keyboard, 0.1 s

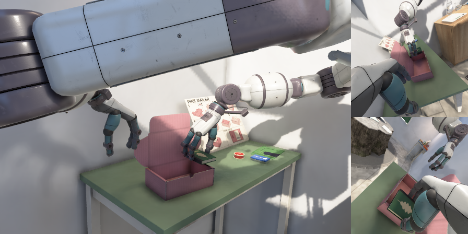R 100 352 1005, -12 98 16, -78 0 -62, 69, tips 21 12 153, 29 102 155, 6 101 154. L -162 276 828, 0 100 0, -62 0 -79, 70, tips 21 -13 153, 30 -103 155, 6 -104 155. Base. Camera 1267, 1 21 98, 100 -3 0

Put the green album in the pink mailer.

R> a19 f4 s12 e1 x15
